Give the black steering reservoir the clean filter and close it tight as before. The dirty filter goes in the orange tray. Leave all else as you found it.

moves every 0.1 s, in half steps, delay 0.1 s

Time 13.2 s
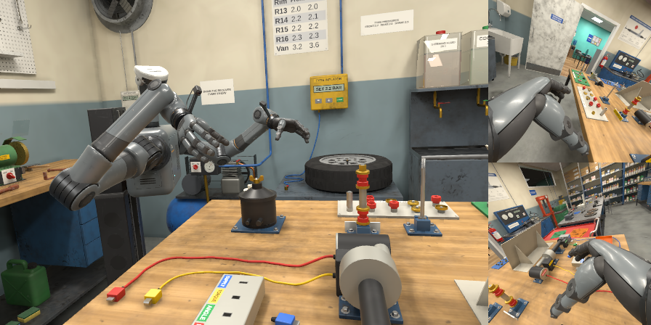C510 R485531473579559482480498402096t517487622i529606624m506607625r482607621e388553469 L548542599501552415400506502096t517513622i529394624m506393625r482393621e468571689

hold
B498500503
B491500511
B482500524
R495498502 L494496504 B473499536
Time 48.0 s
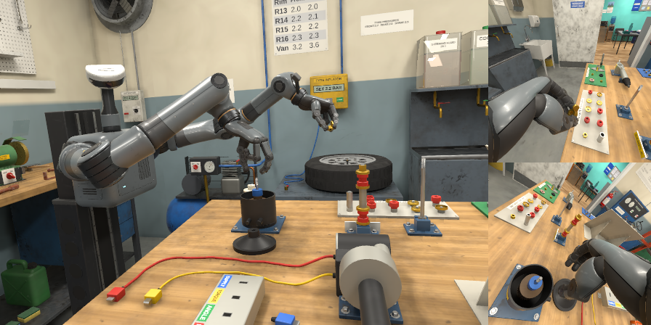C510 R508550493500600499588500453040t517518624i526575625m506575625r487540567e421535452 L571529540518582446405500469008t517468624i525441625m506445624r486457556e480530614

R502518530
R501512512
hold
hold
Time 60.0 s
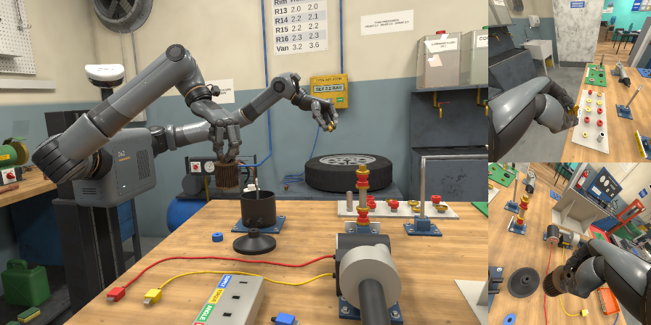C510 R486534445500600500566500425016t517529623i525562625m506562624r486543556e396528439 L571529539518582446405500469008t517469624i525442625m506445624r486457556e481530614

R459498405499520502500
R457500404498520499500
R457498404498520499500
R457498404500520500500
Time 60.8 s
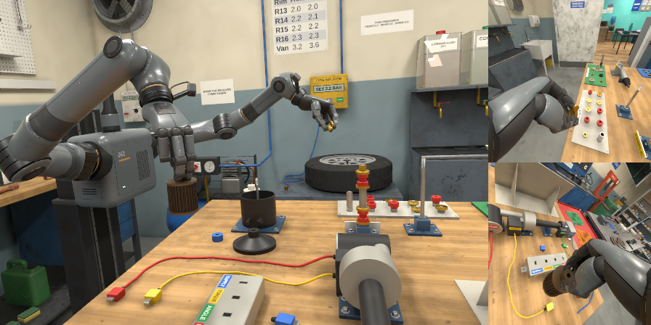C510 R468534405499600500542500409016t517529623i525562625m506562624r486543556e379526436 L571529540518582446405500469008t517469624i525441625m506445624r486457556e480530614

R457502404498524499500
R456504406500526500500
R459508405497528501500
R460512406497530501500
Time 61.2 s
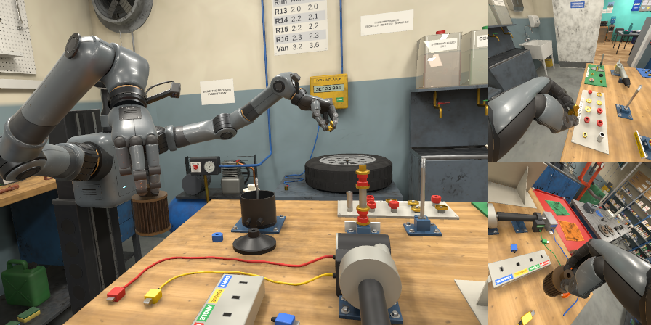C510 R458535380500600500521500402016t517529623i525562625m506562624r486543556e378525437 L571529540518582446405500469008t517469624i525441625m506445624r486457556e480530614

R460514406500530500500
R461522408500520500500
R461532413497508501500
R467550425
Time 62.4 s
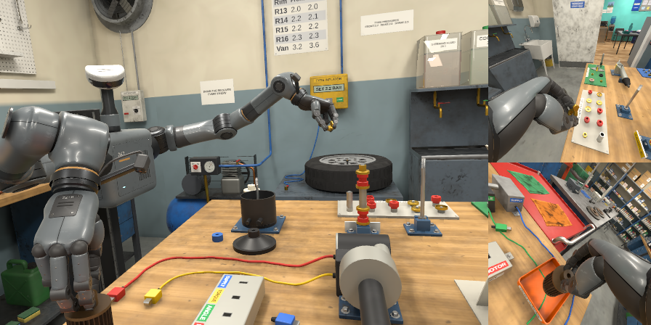C510 R447561355499600499509499400016t517529623i525562625m506562624r486543556e377532435 L571529540518582446405500469008t517468624i525441625m506445624r486457556e480530614

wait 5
R497510492500502500500
R497526485
R497542487
R497552492
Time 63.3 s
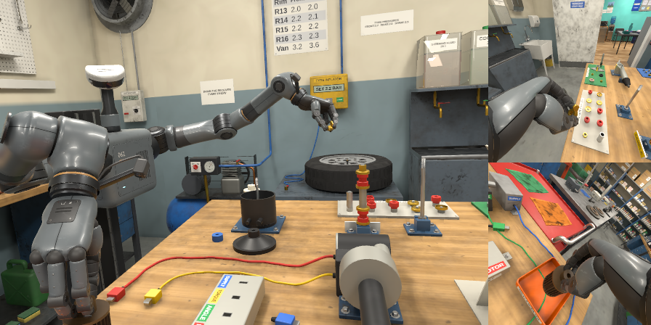C510 R446565353499600500508500400016t517529623i525562625m506562624r486543556e378534435 L571529540518582446405500469008t517468624i525441625m506445624r486457556e480530614

R499544497
R499528502
R499518502
R498512499t502515496i499491497m500494498
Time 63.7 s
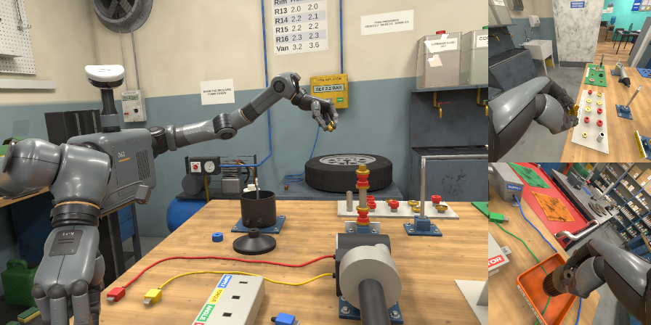C510 R446574352499600500508500400016t517529623i525562625m506562624r486543556e377536435 L571529539518582446405500469008t517468624i525441625m506445624r486457556e480530614

Rt501505499i500497499m500498499
R499502502500502500500t500499500i500501500m500501500
Rt500499500i500501500m500501500
Rt500498500i500502500m500502500
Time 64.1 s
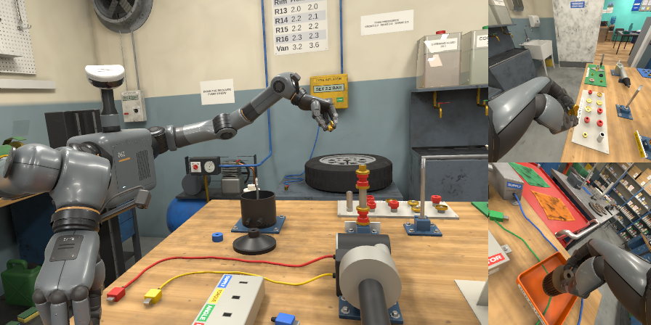C510 R446575352500600499508499400019t517527624i525563625m506563624r486543556e377536435 L571529540518582446405500469008t517468624i525441625m506445624r486457556e480530614

Rt500498500i500502500m500502500
Rt500495500i501507500m500506500r500499502
Rt500493500i501512500m500509500r500499505
Ri501512499m500507500r500498506
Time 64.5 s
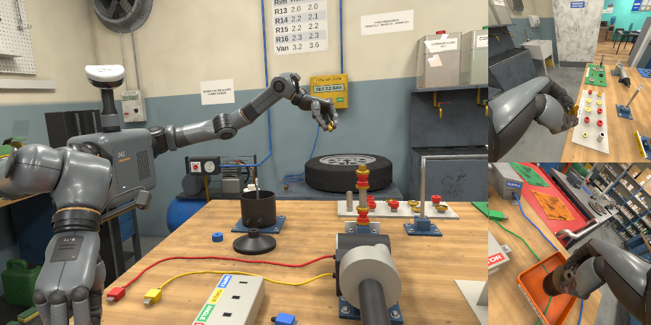C510 R446575352499600499507499400030t517522624i526570625m506569624r487542558e377536435 L571529540518582446405500469008t517468624i525441625m506445624r486457556e480530614

Rt500498500i501509499r500498506
Ri500501500r500499505
R500496500i500497500r500500504
R500486500
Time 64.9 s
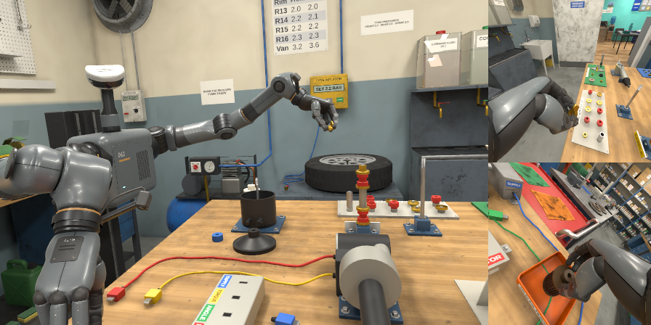C510 R446575352499600499507499400038t517520624i526577624m506573624r487540565e377536435 L571529540518582446405500469008t517468624i525441625m506445624r486457556e480530614

R500474500i500497500
R500458500
R500442500
R500422500
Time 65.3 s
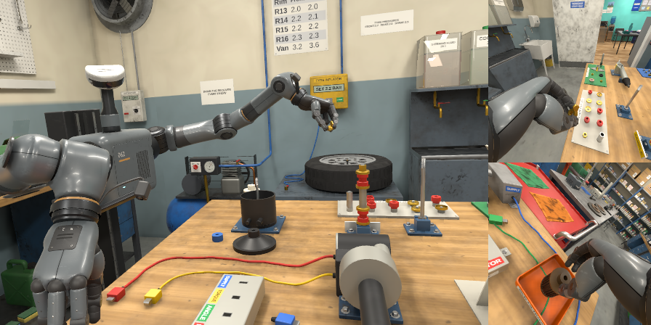C510 R446568352500600500507500400036t517520624i526573624m506573624r487540566e378533435 L571529539518582446405500469008t517468624i525441625m506445624r486457556e480530614

R504410506
R512428538
R522454572500498500500
R525476591500490500500
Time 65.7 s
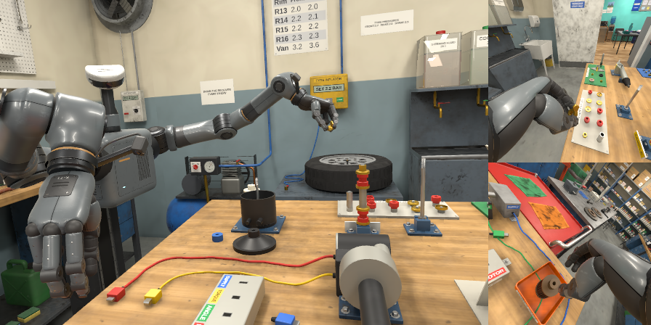C510 R449551360500600499508499400036t517520624i526573624m506573624r487540566e378528436 L571529540518582446405500469008t517468624i525441625m506445624r486457556e480530614

R529488602500482500500
R531496608502478501500e461494502
R531498608502478501500
R531498606503478499500
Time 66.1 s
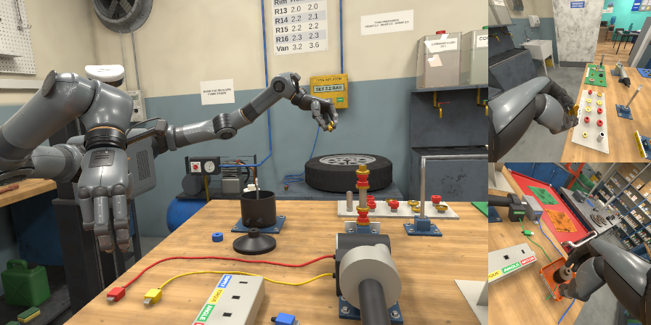C510 R454550380500600498521499402036t517520624i526573624m506573624r487540566e369526436 L571529540518582446405500469008t517468624i525441625m506445624r486457556e480530614

R533498607503478499500
R533498607502478501500
R531498606502478501500
R531498606503478499500
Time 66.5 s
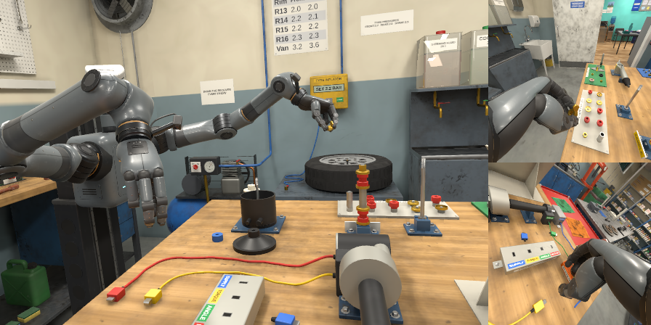C510 R462549406500600499538499408036t517520624i526573624m506573624r487540566e367525437 L571529540518582446405500469008t517468624i525441625m506445624r486457556e480530614

R531500606503480499500
R530498605502480501500
R531498606502480501500
R531500606500482500500
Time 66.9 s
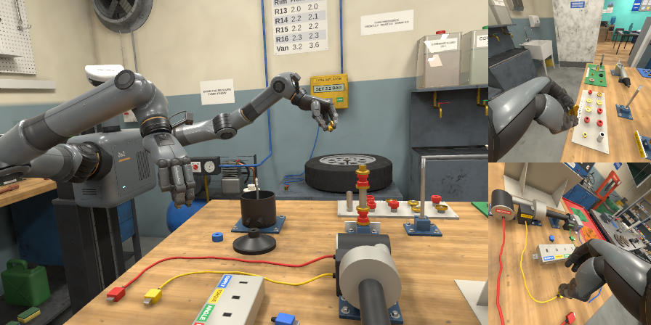C510 R468549426500600499550499414036t517520624i526573624m506573624r487540566e372527436 L571529540518582446405500469008t517468624i525441625m506445624r486457556e480530614

R530500605500482500500
R530498605503482499500
R531500603503482499500
R532500604500480500500
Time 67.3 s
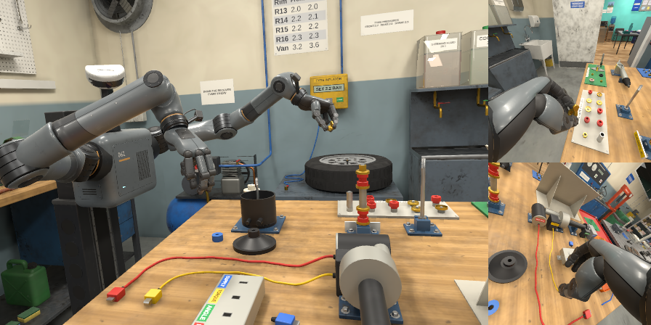C510 R475549450500600499562499421036t517520624i526573624m506573624r487540566e383531436 L571529540518582446405500469008t517468624i525441625m506445624r486457556e480530614

R531500606500480500500
R530500605502482501500
R530500605502482501500
R531500606500480500500e568492526
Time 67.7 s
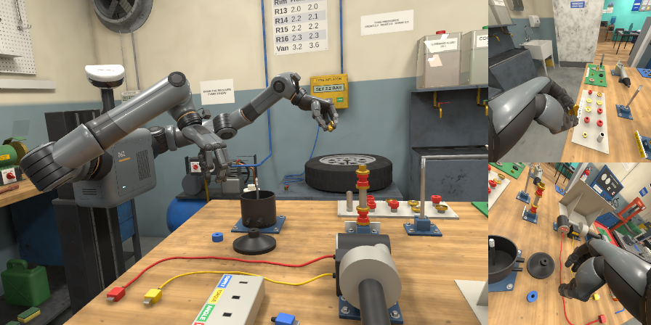C510 R482549473500600499572500431036t517520624i526573624m506573624r487540566e400533440 L571529540518582446405500469008t517468624i525441625m506445624r486457556e480530614

R531500606500480500500e567484532
R530500605501478498500e561482534
R530502605501476498500e560484537
R529504602502474501500
